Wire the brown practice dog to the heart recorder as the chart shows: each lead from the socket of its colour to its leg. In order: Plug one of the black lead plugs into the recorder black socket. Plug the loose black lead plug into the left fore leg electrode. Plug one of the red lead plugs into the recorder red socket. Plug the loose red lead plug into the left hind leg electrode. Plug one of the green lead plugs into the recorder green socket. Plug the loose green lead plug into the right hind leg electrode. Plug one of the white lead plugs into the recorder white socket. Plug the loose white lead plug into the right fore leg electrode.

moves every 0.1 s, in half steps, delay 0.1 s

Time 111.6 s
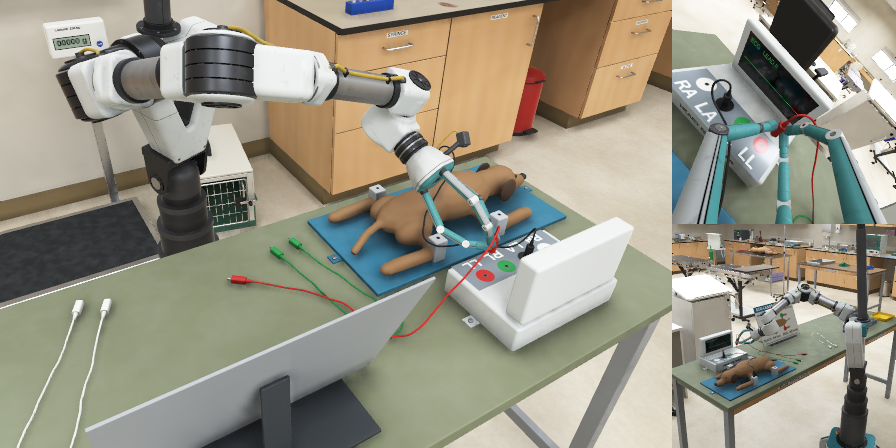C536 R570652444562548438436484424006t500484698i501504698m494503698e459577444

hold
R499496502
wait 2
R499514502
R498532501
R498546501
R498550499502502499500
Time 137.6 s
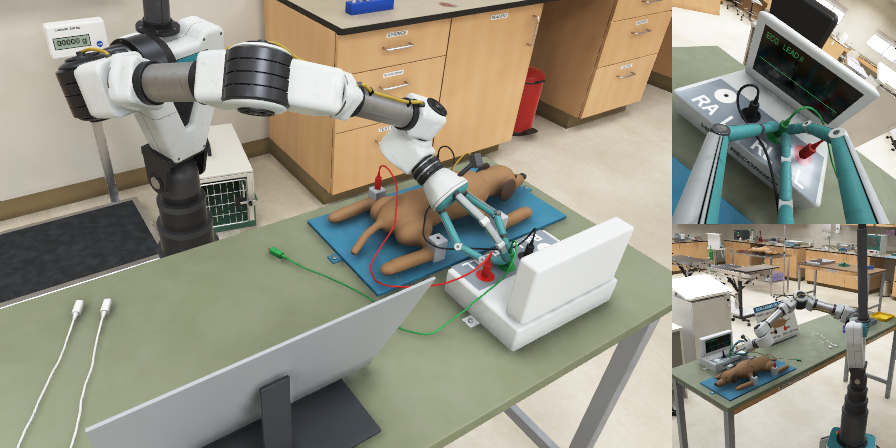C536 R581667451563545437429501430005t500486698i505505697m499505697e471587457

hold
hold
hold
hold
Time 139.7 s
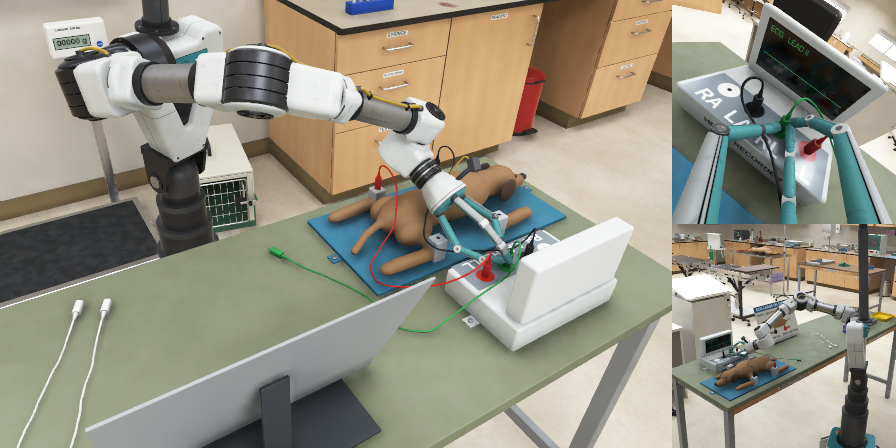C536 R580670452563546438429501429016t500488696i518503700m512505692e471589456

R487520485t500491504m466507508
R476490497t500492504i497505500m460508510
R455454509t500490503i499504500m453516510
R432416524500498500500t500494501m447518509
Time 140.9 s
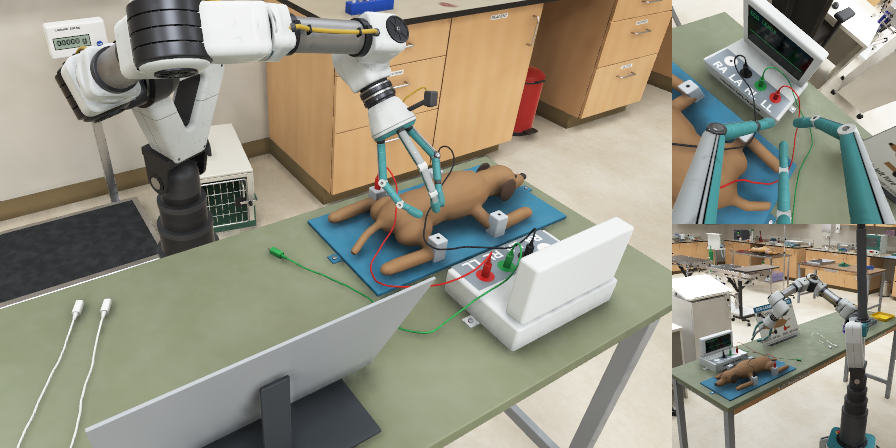C536 R536641459539584462428502431033t500477700i519511700m480511700e440563434

R362470521551500548500
R364482519551502548500
R366494518551502548500e436538444
R366506518551502548500e438546445
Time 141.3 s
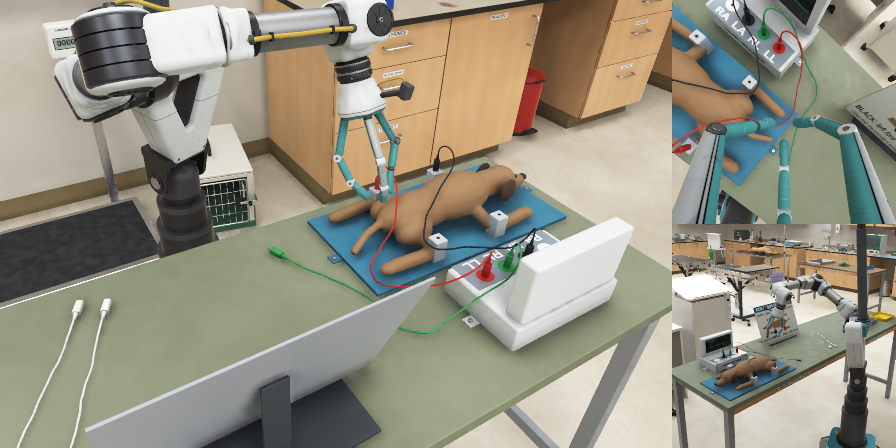C536 R515640463519597483427503432032t500477700i519511700m481511700e429567424

R364520519551502548500e443558446
R364536519551502548500e445568447
R367560516549502548500
R375582515549500546500
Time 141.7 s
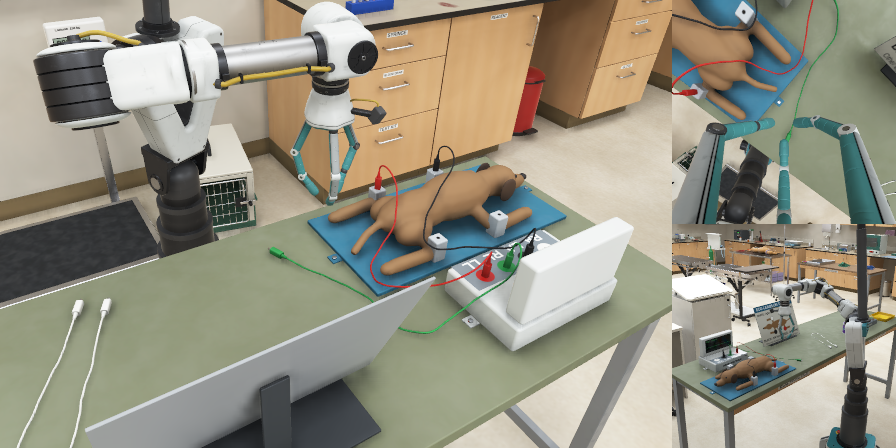C536 R489647467490599514425502433032t500477700i519511700m481511700e419576416

R393602512544500544500
R414616512538500537500
R442614508527500528500e489584478
R465602508518502520500e496564487
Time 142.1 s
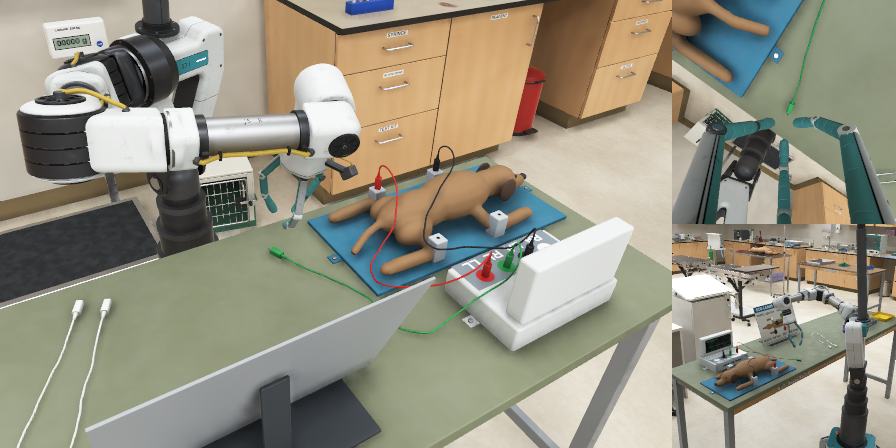C536 R475664469472590532425500434032t500477700i519511700m481511700e415592410

R483568505
R493538504
hold
hold
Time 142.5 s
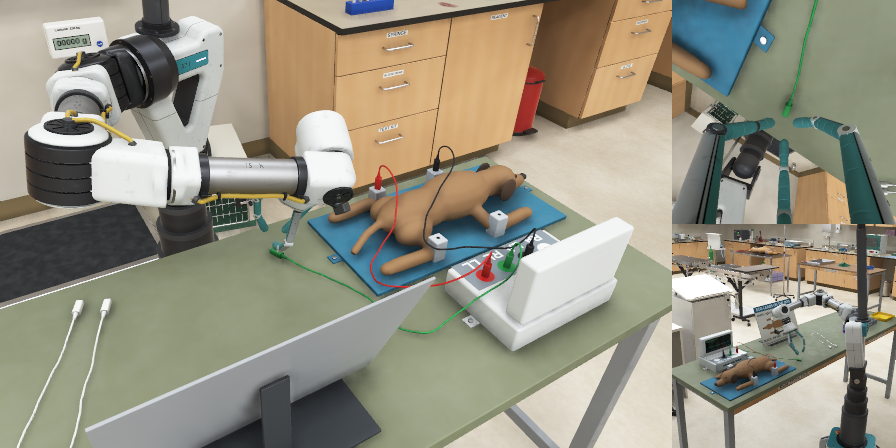C536 R473671470469588535425500434032t500477700i519511700m481511700e415596409

hold
hold
R501512504500488500500
R502526506500476500500
R502538508500466500500
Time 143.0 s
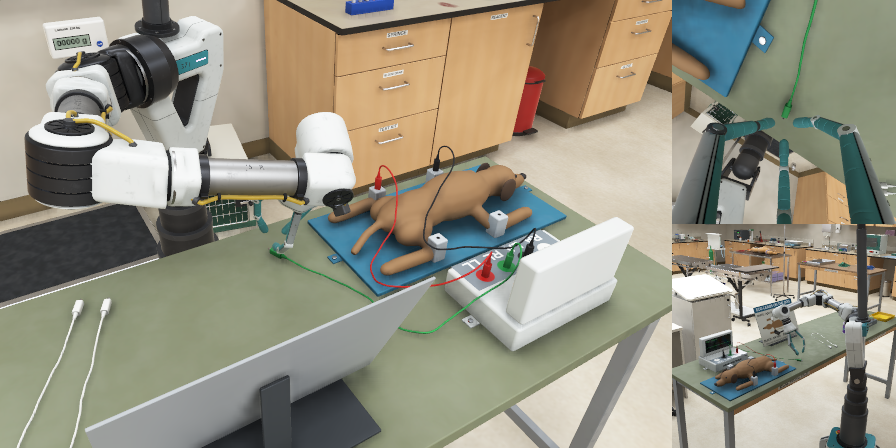C536 R473672470467588534428500431032t500477700i519511700m481511700e417597409

R502544508500464500500
R502546506
R501546504500486500500
R501538502
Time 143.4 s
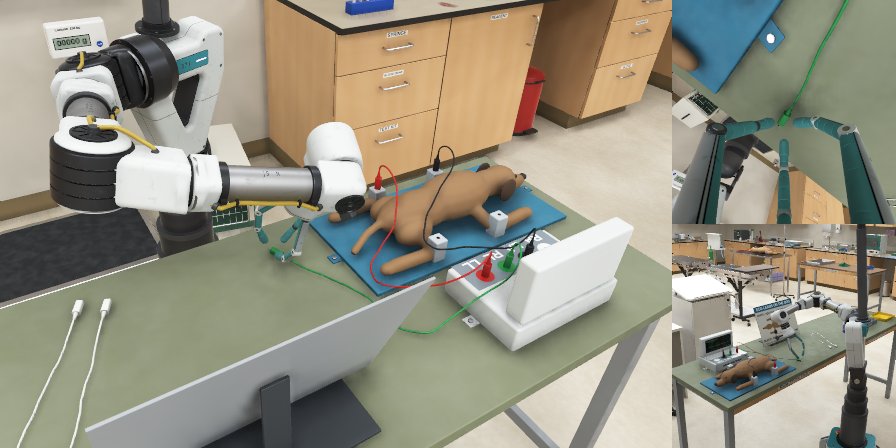C536 R473679470462588529439500421032t500477700i519511700m481511700e422600411

R499528502
hold
R497512505i507501503
Rt500506500i503498503m504497500
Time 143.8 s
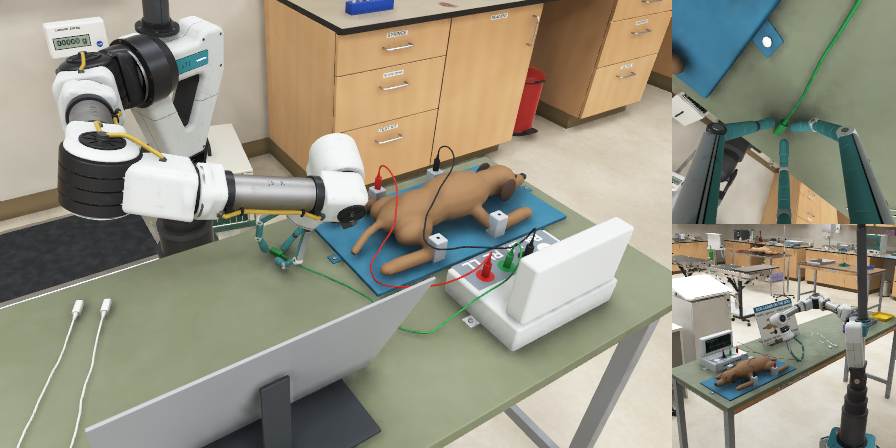C536 R474682470462588528440500420027t500477700i511510696m481511700e423602411

Ri503498504
Rt500506499i503499503m504497500
Rt500506500i502498503m505498500
Rt500506500i501498502m505498500
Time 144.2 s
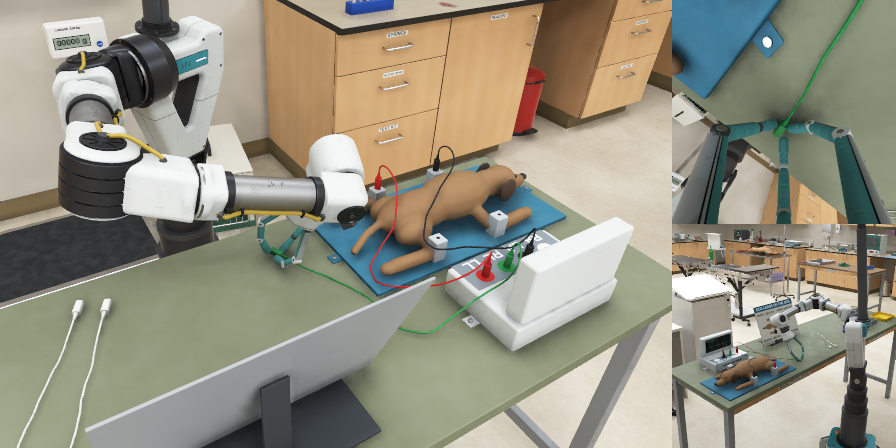C536 R474683470462588528440500420016t500483700i507507697m486508700e423602411

Rt500500499i506500502m505498500
Rt500499500m505497500
Rt500508498i498495500m506496498
Rt500519494i485489494m517489491
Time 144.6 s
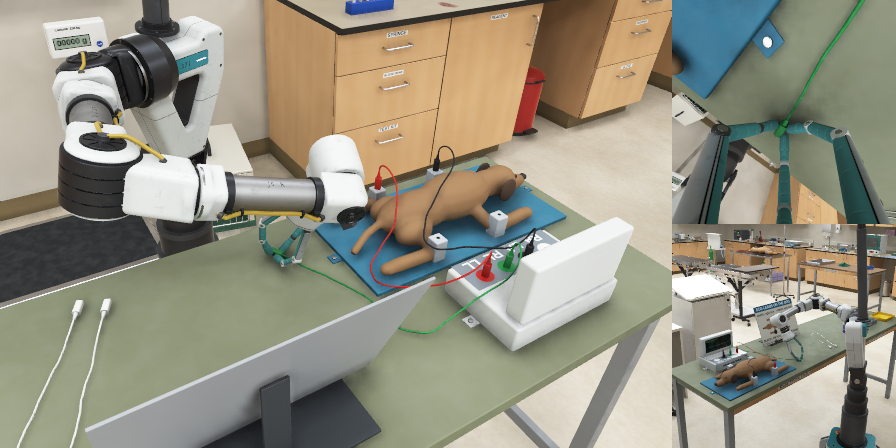C536 R474683470462588528440500420012t500483699i506506697m490507700e423602411

Rt500529489i473482486m529482484
Rt500531487i471480483m528481484
Ri472479483m525480485
Rt500529488i473478483
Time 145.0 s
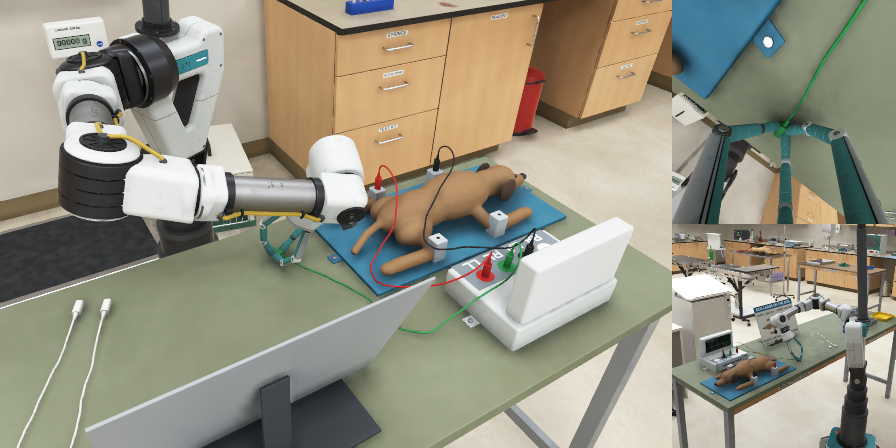C536 R474683470462588529440500420006t500487698i503506697m495506697e423602411

Rm525479485
hold
hold
R504474501501498496500i475477483
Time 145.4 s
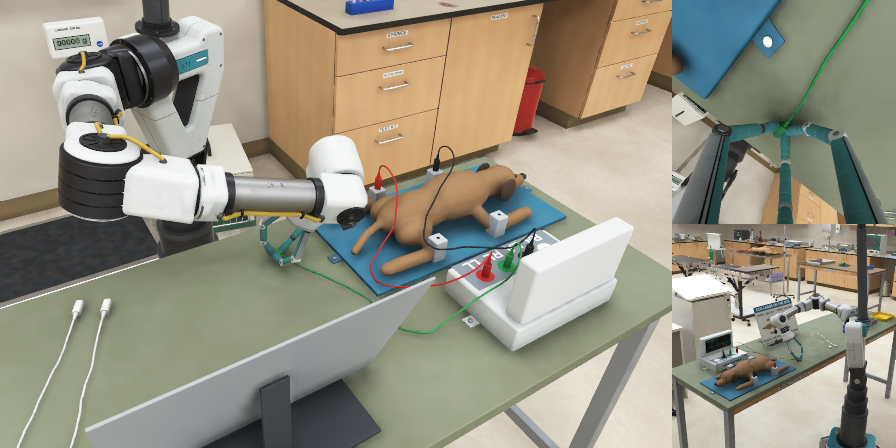C536 R474683470462588529440500420006t500486698i502506697m494506697e423602411

R511444501504494491500
R523402500512486478500t500526490i479479486m521481488e471462494
R535378500519478463500t500520493i485482490m514484492
R549366498525470449500i485481490
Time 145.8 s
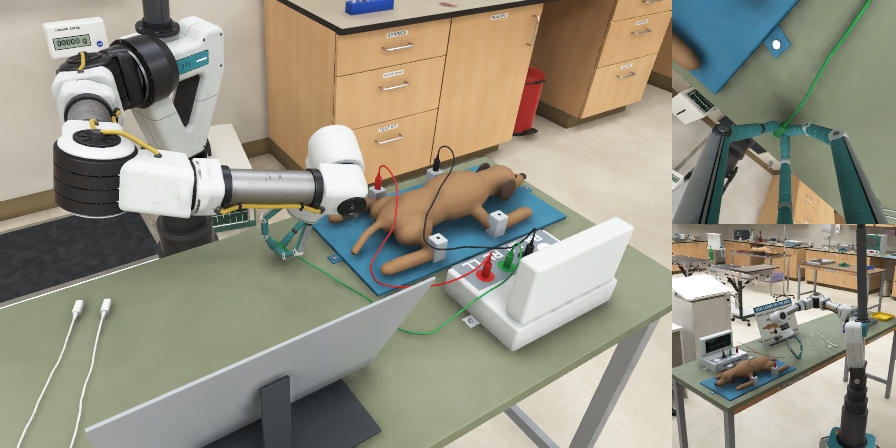C536 R476674470467589530444507417006t500486699i502506697m494506697e419598410

R560368497528466438500t500525491i482479488m517482490
R570378496526462432500t500528489i479478486m521480488
R576392497523462427500t500531487i476476483m524479486e453500489
R582406497518462426500t500530488
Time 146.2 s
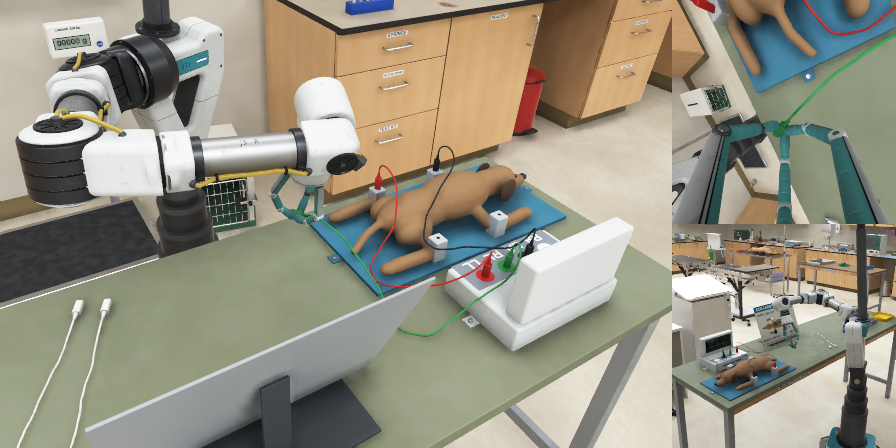C536 R487654470491591540468535412006t500486699i502505697m494505697e411595408

R587418498513462423500m523478486
R591430499507462423500t501523492i485480490m514483492
R597440497502464420500t501522492i487481491m512484493
R604450499498466420500
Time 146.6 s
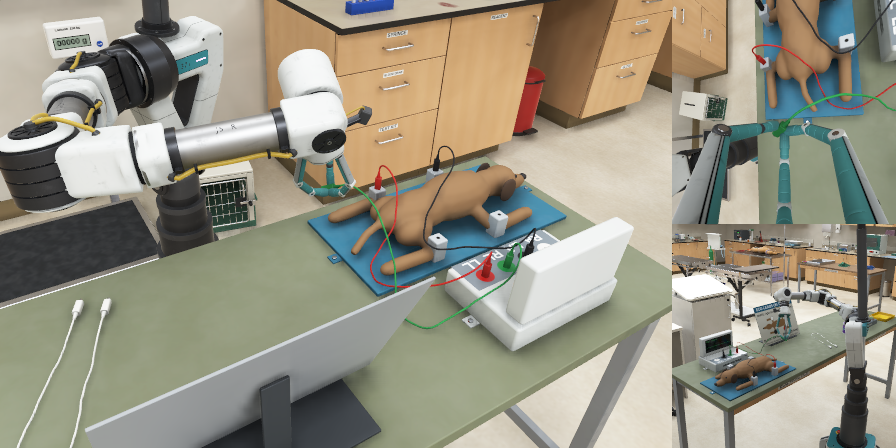C536 R503641470519586548504548412006t500485699i502505697m493504698e408598407

R608460498496468420500t501525491i488481491m513485493
R614470498491470419500e503548497
R622484498487474418500
R631502500480476418500t501527489i485478488m516483491
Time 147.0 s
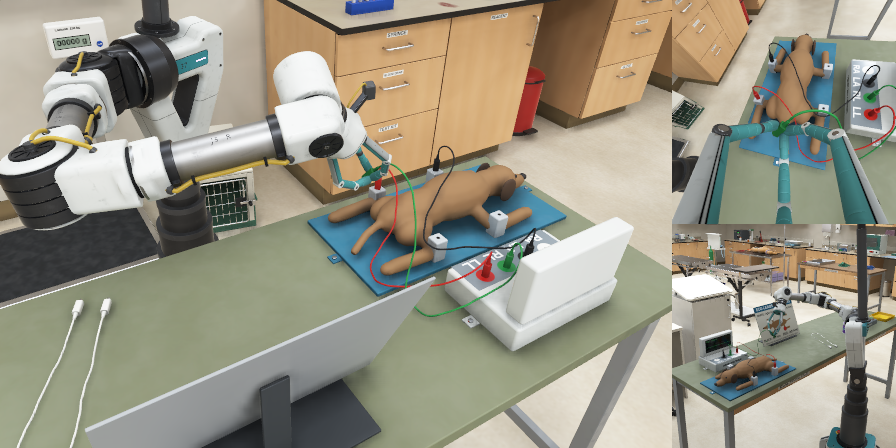C536 R523635470545573552539536415006t500485699i502505697m493504698e409605406

R634524501479480421500t501530488i482476486m519481489
R625556499478484429500t501531487i479474484m522479487
R606582499481490441500
R573594502486494458500
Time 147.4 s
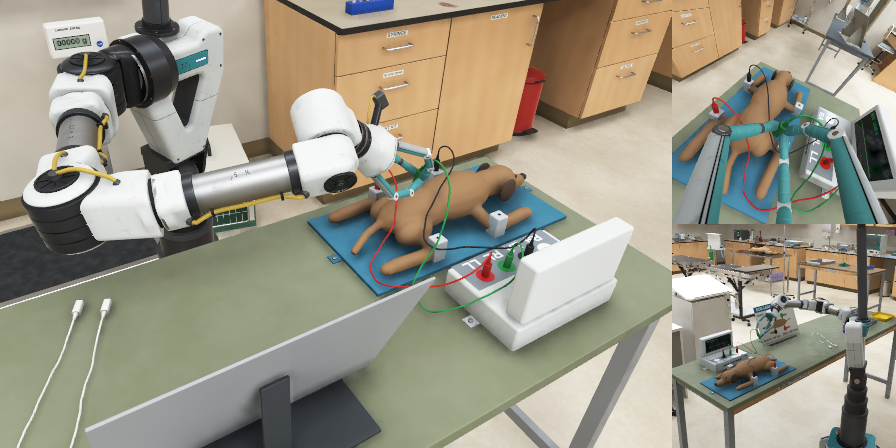C536 R545638469566555552558507419006t500485699i501505696m493504698e414619408

R542590502m522480487e508572512
R520564503t500528489i484476487m518482490
Rt500523492i491479492m511486494
hold
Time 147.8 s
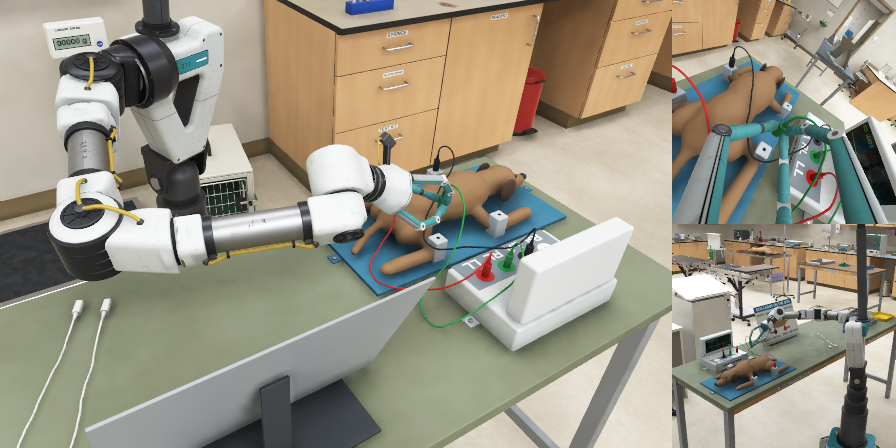C536 R553651469572548551560495420006t500485699i501505696m493504698e415628410

R501502504500502500500i491479491
Rt500525490m510486494
hold
hold
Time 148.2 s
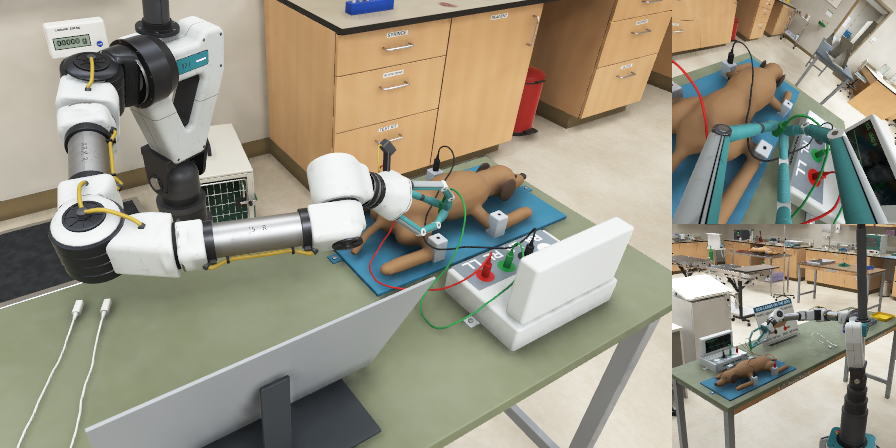C536 R553652469572548550559495419006t500484699i502504697m492504698e415628410

hold
R499514502494498502500
R500530500491496505500
R502542499487496506500
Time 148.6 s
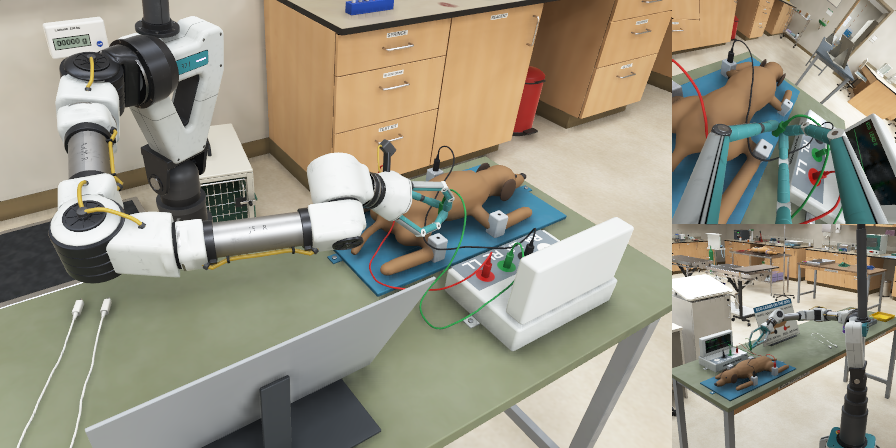C536 R553655469571550549560494420006t500484699i502504696m492503698e416628410

R502544499487496506500
R501538502488496503500
R501532502
R499526502
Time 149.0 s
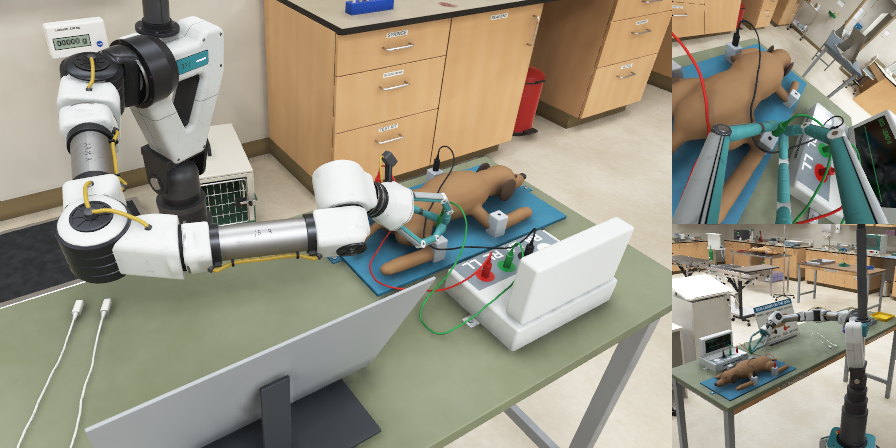C536 R553661468569554548562490422006t500484699i502504696m492503698e417629410

R499522502i491479492m509486495
R499522502
R501520502
R501518502t500526490i489479491m511484494
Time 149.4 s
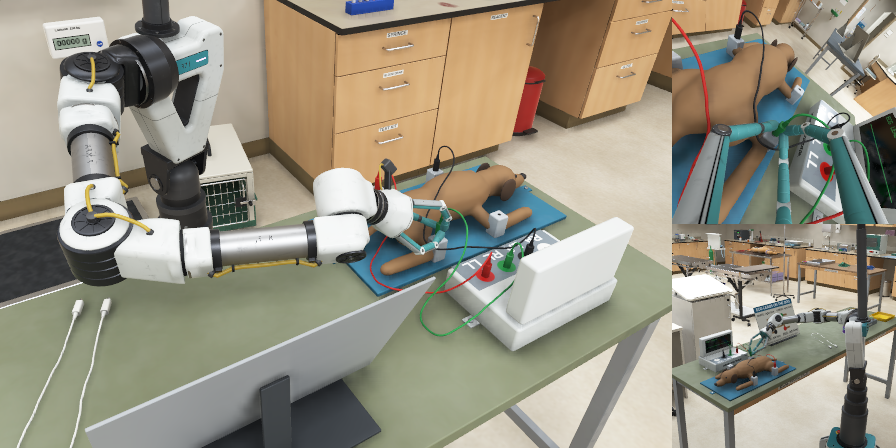C536 R553664468569554548562490422006t500484699i502504697m493503698e417630411

Rt500529489i486477489m514482492
Rt500531487i483475486m517481490
Rt500532486i481474485m518480489
hold
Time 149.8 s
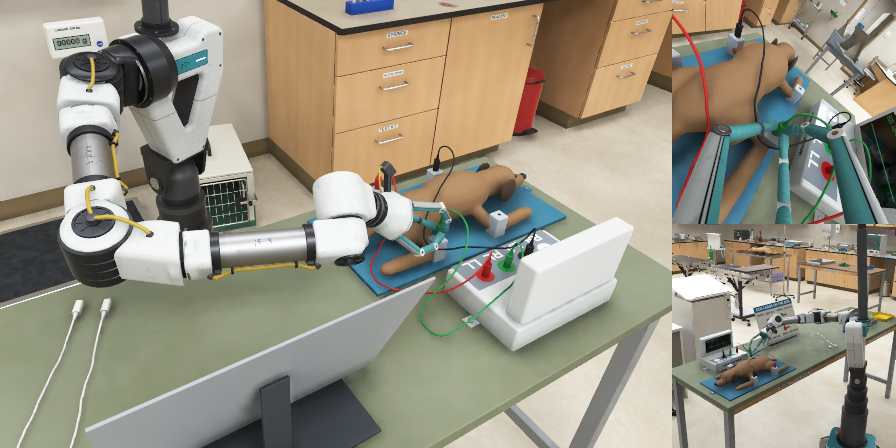C536 R553665468569554548562490422006t500485699i502504696m493503698e417631411

Ri482473485
Rt500539482i477471481m523477486
Rt500543479i472468477m528474482
R502512506t500542480i471467476m529474481
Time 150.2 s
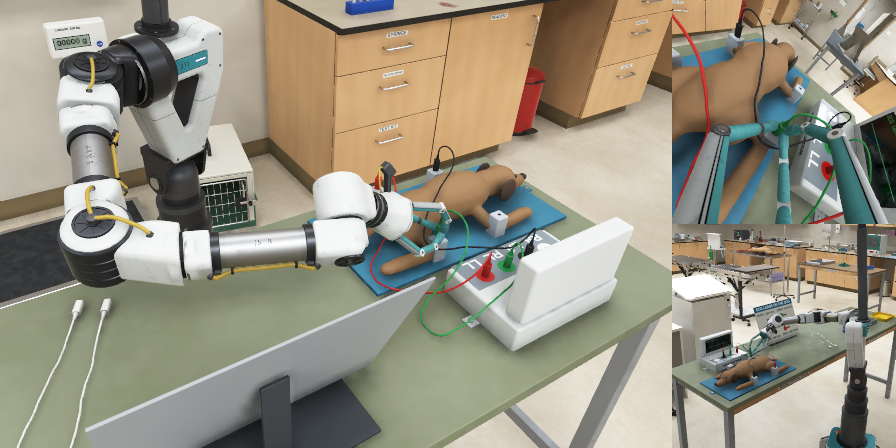C536 R553665468569554548562490422005t500485699i501504696m493503698e417631411

R502514506
R502520506
R499524504
R501526504
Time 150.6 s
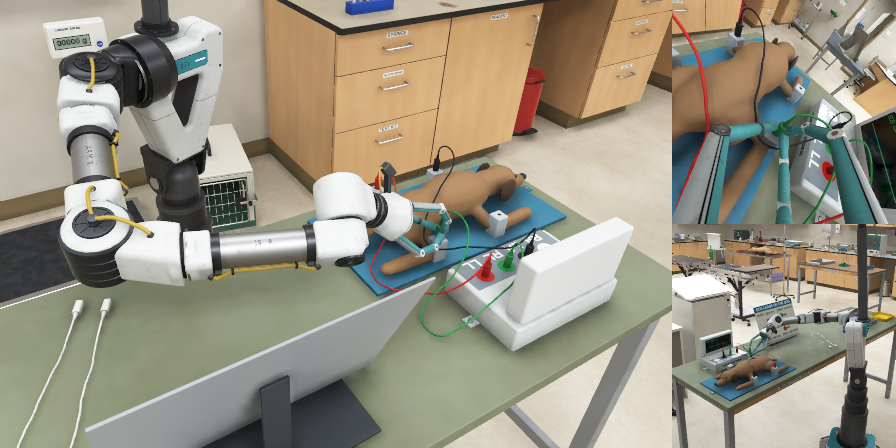C536 R553666468569554548562490422005t500485699i501504696m494504698e417632411

hold
Ri472466476m527473482
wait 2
R502528506t500522492i483485490m514486493
R502536506t500501500i499500500m500500501
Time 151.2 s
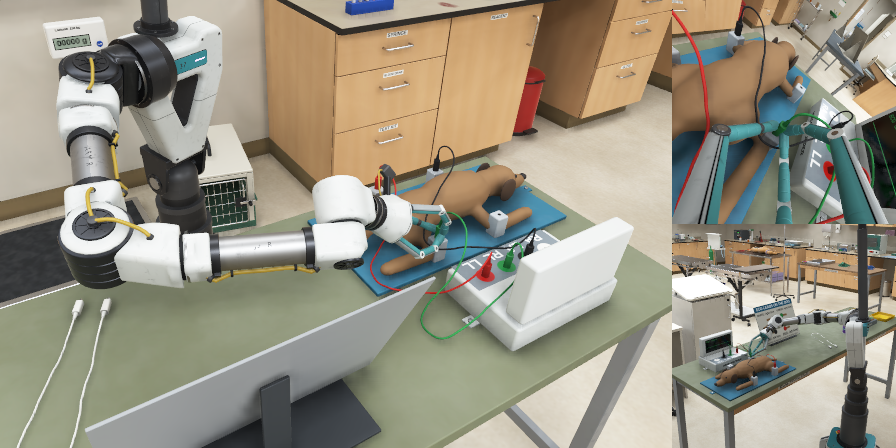C536 R553666468570553548562490422005t500485699i502504696m494503697e417632411

R502538506t500499500i501500500m499500500
R501526504t500498500i501500500m498500500
R489498499t500499500i497499499m493500502
R474472491t500499500i496498498m494500502
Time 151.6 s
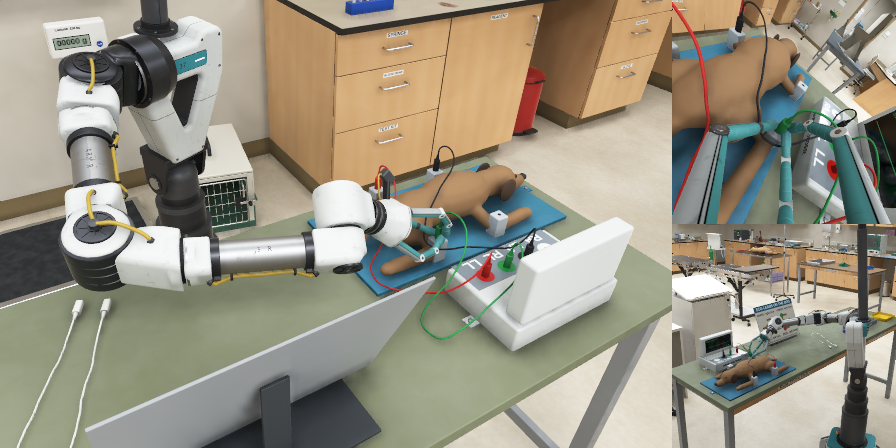C536 R553668468570553548561490422009t500483699i507507698m499505696e417633411

R449438481t500493500i504502499m484504503
R422406475501500502500t500492500i509503500m480506503e427448471
R398392471504504507500t500495501i512504502m487506502
R380400468510506514500t500501501i508503502m496503501
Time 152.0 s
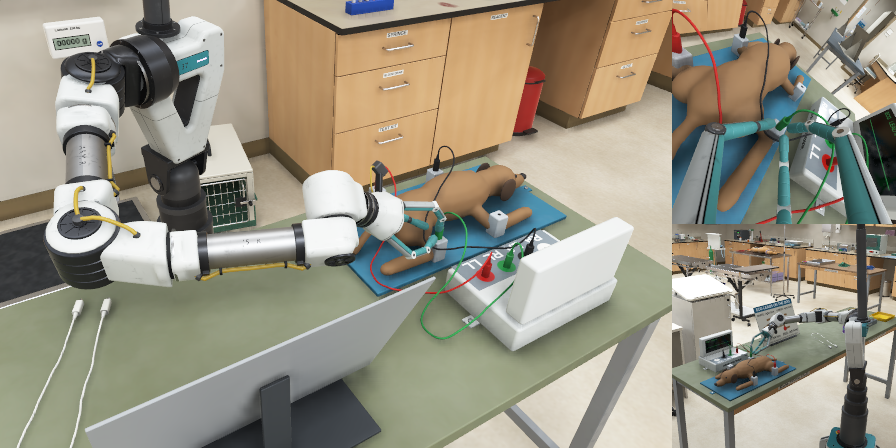C536 R545659465569554548561491422028t500476699i513509698m482509699e407626407

R368412467520512525500i504501501
R358424468527518536500
R351434468532524545500
R349444469536528552500i501500500
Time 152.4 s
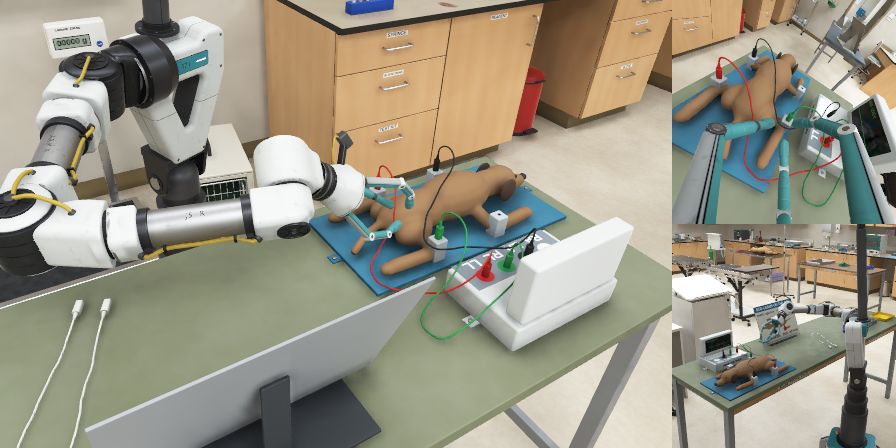C536 R524646459565559548555507417031t500478700i518511699m480511700e389617404

R347452467538532558500
R345460468539536562500e391460511
R345468468538540566500e396462515
R343474468538544568500
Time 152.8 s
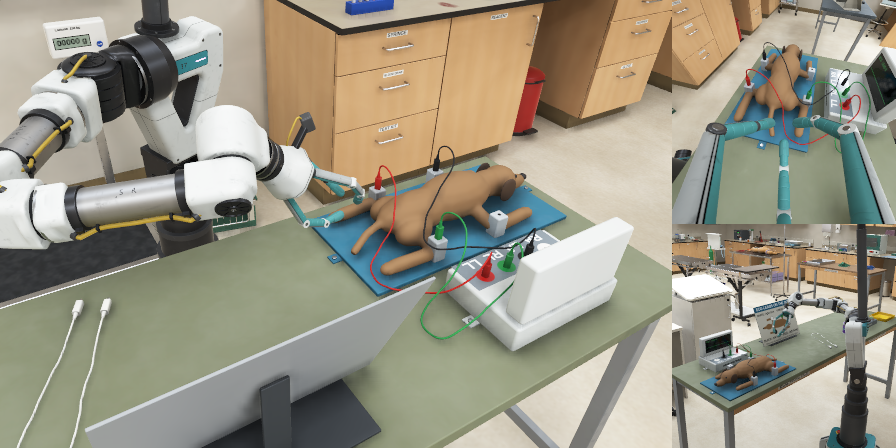C536 R499639453554567550532538413032t500478700i519511699m480511700e372611405

R343482468535548571500
R342488466533550572500
R342492466529554573500
R342498466527554573500
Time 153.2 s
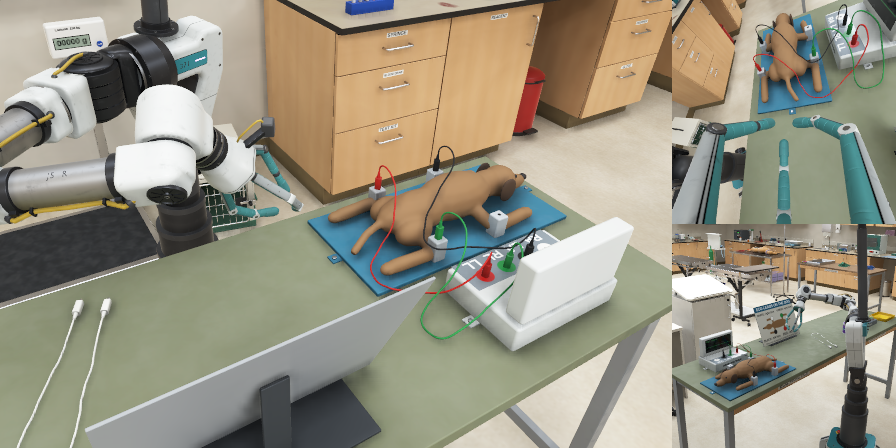C536 R473637447541576551490559420032t500478700i519511699m480511700e357608409

R345504468524556574500
R345512468519558574500
R345518468515558573500
R345526468510558570500
